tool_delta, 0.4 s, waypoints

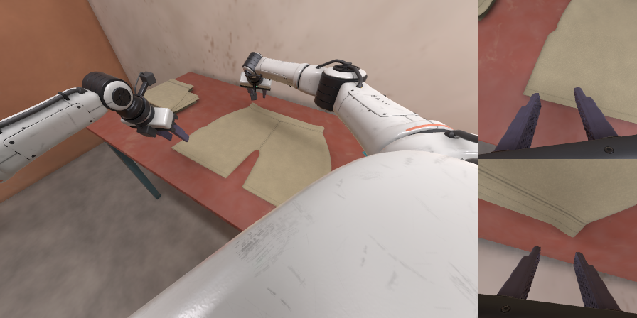R 96 404 763, 17 74 65, -97 0 26, 54. L -216 381 419, 14 88 46, 98 -6 -19, 54. Base. Head -35 50. Camera 1290, 0 77 64, 100 0 0

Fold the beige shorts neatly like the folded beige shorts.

R503502505500500500500 L531465558492516524500 B500500500
